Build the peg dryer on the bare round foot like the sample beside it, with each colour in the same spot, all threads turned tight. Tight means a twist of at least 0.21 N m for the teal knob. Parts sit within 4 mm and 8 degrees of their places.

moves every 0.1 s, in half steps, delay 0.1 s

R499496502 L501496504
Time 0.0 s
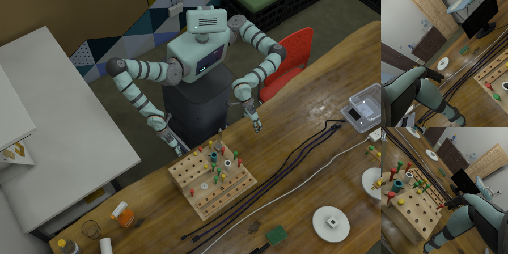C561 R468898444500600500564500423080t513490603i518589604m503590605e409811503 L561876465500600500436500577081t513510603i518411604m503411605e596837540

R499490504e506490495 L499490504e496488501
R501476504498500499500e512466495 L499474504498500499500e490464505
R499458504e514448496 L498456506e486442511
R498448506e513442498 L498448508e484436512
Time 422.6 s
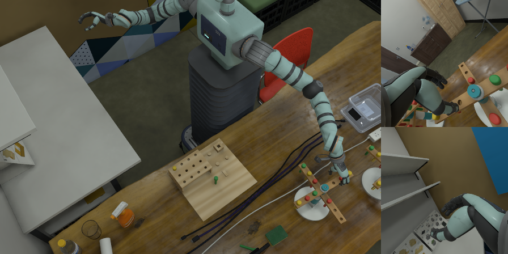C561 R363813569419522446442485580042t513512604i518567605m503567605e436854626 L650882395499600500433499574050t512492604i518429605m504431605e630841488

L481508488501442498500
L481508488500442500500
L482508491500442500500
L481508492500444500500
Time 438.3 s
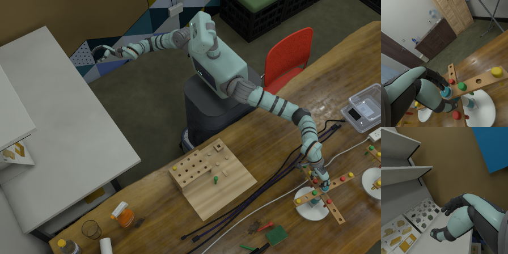C561 R363870569419523446442485580042t513512604i518567605m503567605e428912629 L627887394496600496430500571034t513484605i517438605m503437605e625881476

L381546524492552512500t500501500i500499500e484570518
L381544524492552512500e477576514
L381542524490552512500e472572511
L380544525492552512500e469568508
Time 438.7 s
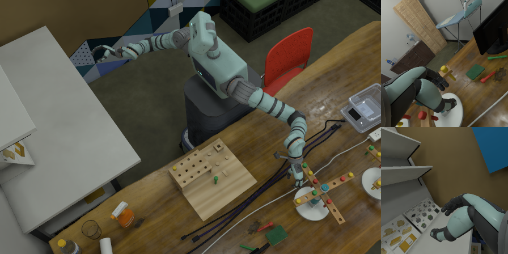C561 R363870569419523446442485580042t513512604i518567605m503567605e428912628 L601896399486599492461502592030t513481604i517440605m503439605e622896480

L382544526496552513500e465564504
L382542526497550516500e463558500
L380542525499550516500e460552495
L382544526502550515500e457550490
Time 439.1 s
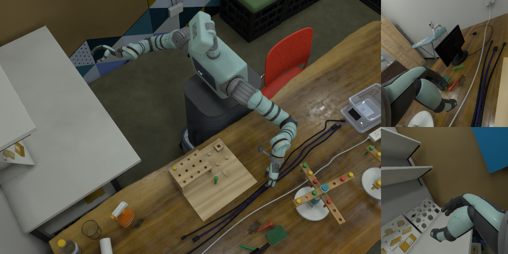C561 R363870569419523446442485580042t513512604i518567605m503567605e428912629 L575906404475597495498505600031t513482604i518439605m503439605e615909481

L380542525502550515500e452550486
L380542527501550517500e446548484
L381542528501550517500e442546483
L384540527500548515500e439544480
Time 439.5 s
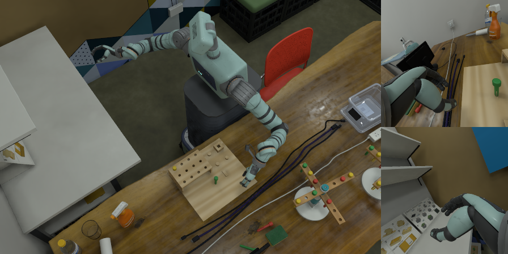C561 R363870569419523446442485580042t513512604i518567605m503567605e428912629 L549916410465594507534505594031t513482604i518439605m503439605e605920479

L391538524500544513500e439538480
L417534522501532511500e448532491
L447528516500520506500e462524501
L476516510501510504500
